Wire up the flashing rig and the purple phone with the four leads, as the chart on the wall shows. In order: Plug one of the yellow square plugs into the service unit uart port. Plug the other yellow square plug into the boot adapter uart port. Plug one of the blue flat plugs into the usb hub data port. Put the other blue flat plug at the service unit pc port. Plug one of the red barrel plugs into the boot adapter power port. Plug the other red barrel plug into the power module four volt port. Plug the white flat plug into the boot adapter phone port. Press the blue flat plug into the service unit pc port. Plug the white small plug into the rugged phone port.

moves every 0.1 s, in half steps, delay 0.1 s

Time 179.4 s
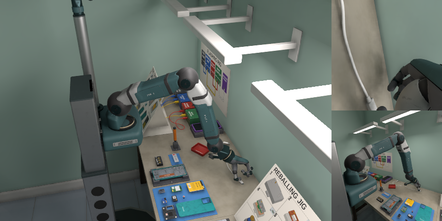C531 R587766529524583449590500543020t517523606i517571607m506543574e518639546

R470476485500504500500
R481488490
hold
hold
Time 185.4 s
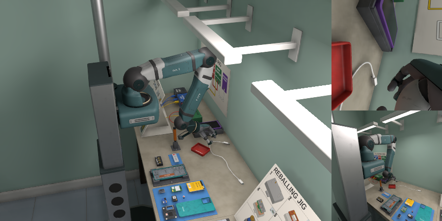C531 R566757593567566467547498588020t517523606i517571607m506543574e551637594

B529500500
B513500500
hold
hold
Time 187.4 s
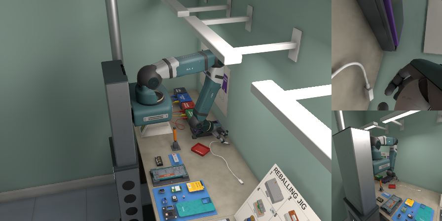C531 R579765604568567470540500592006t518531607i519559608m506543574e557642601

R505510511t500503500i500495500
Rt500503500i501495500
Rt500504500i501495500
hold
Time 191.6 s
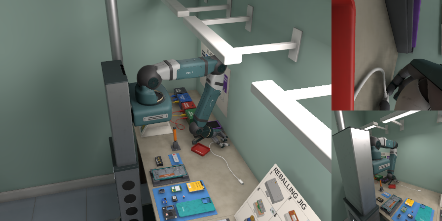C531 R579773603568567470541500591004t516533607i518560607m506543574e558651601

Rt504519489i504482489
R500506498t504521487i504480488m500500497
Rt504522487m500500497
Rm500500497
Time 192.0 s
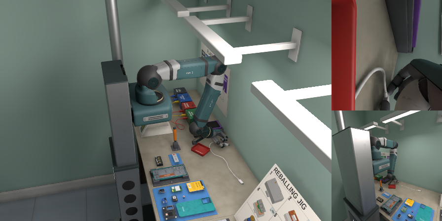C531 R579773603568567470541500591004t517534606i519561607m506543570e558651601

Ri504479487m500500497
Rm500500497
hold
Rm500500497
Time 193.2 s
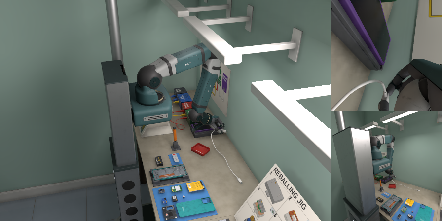C531 R575755619568570481530498596004t518533607i519560608m506545562e550630611

R462470591505480503500t501512493i501489494
R454480591507478503500t501513493m500500501
R444486585507478504500t501512493
R426492571511480504500t501514492i503487493
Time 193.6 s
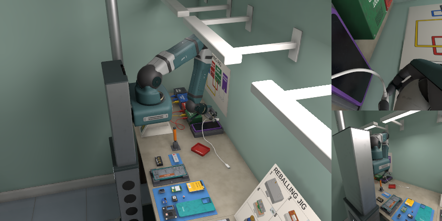C531 R565750639569573494514494599005t518533607i518560608m506545562e540624623

R411498552515484505500t501516490i503485491
R401502534518486506500t502518489i503484490
R398504520520486508500t502520487i501482487
R401510509517484504500t503522486i503480486
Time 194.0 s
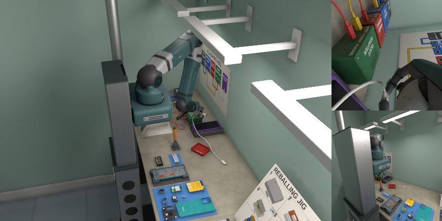C531 R542750648565575514502480598004t517533607i519560608m506545562e530629634

R410516501514482499500
R421526488506478490500i504480486
R434538481500476482500t503522485
R449544485493476479500t502521486i504481487
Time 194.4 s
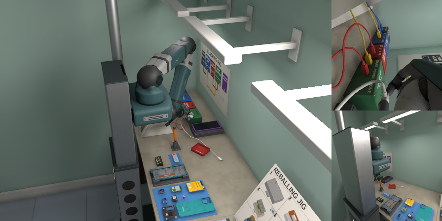C531 R528755646567570525487478597004t518533607i518559608m506545562e522646643

R462546497490478482500t502519488i504483489
R477538516490484492500t501515491i503487492m500500499
R486528528490490502500t500511494i502490495
R493520530491494506500t500513492i501489493
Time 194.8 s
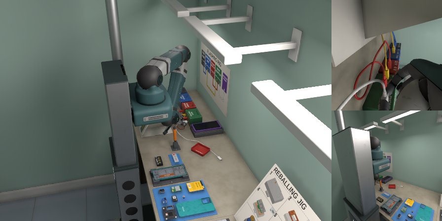C531 R522764649568567529473487595004t518534607i521560608m506545562e516653646

R494516526493496506500t501515492i499487492
R495508515t502514492
R499502506t502510495i502490495
R500500500498500500500m500500501
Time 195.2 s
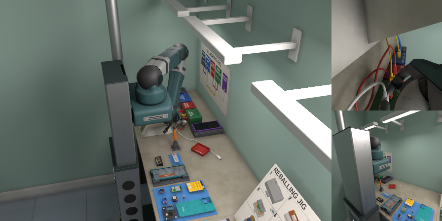C531 R521766652567569528472488595004t517533607i519560608m506545562e514651647

hold
hold
R507498503501504504500
R515496505501506506500
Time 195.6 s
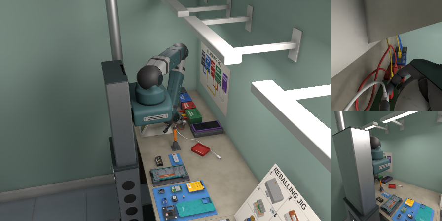C531 R522766653566571527474488596004t517533607i520560608m506545562e514650647

R515498505501506504500
R511500504
R509500504500502500500
R509502502
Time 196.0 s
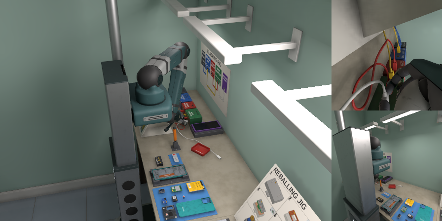C531 R524766653566571525476488596004t517533606i520560608m506545562e516649646

R509504504500502500500t502512493i501488493
R512504505t502515492i501486492
R512502505500502500500t502517491i502485491
R514504507t502519489i502483489
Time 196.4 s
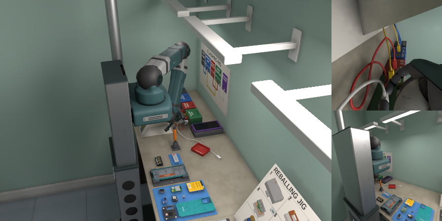C531 R525766653566571525477488597005t518533606i520560607m506545562e517648646

R516504507500502500500t502521488i503481488
R516502507t502522487i505480487
hold
Rt501522487
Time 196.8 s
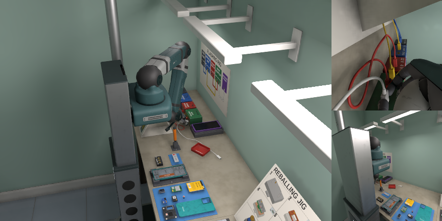C531 R527766654566571524478488597005t519533606i518560607m506545562e517648646

hold
hold
hold
hold
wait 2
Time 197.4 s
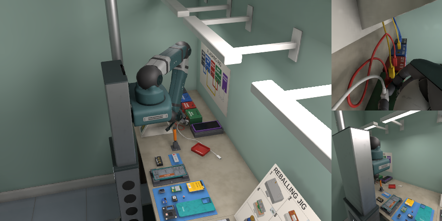C531 R527766654566571523478488597004t519534606i518560607m506545562e518648646

hold
R505502505
hold
Rt500512494i503488493
Rt500501500i500498500
Rt500498500i499502500
R503504505500500500500t499496500i498504500
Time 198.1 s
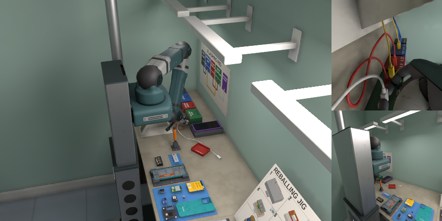C531 R527766654566571524478488597005t520533606i519560607m506545562e518648645

hold
hold
R495500497
R484498493500496500500
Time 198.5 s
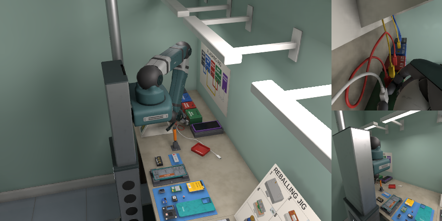C531 R527766654566571524478488597010t519530606i518563607m506545562e518648646

R475498491500494500500t500501500i500501501
R473502490500494500500
R479504491500496500500t499500500m500499505
Rm500499506
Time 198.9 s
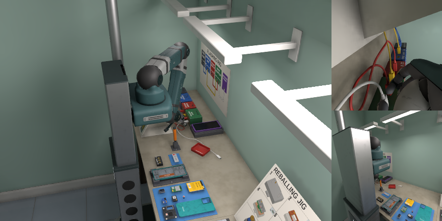C531 R522766653565571526474488596010t519530606i518564608m506545563e514650647

R498502499m500500506
Rm500500506
Rm500500505
Rt499505501i500495500m500499505
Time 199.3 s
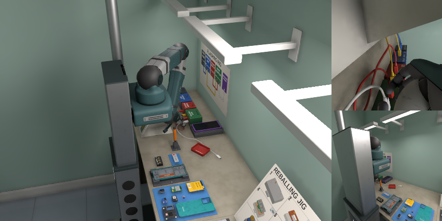C531 R522767652565571527474488596010t518530606i518564608m506544572e514650647

R500500500500500500500
Ri501495500
Rt500502500i501495500
Ri500495500
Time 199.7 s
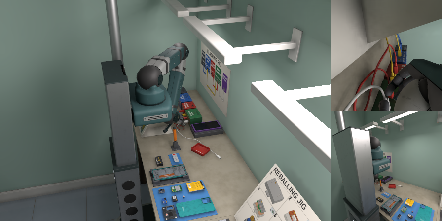C531 R521767652565571527474488596002t517534607i518559608m506543574e514650647

Rt500499500i500495500
Rt500496500i500495500
R502502501t500501499i500497499
R507504503t501510495i502492494m500500498
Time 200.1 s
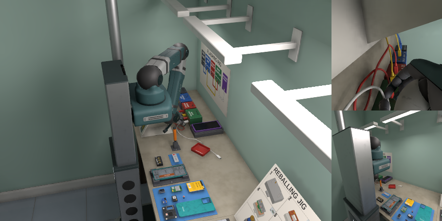C531 R522767652565571527474488596000t517533607i519553608m506543574e514651647

R509502504500502500500t502518490i503486489m500500497
R511500504t503522486i504482486m500500497
R512500505i504481486m500500497
R514500507502502500500m500500497
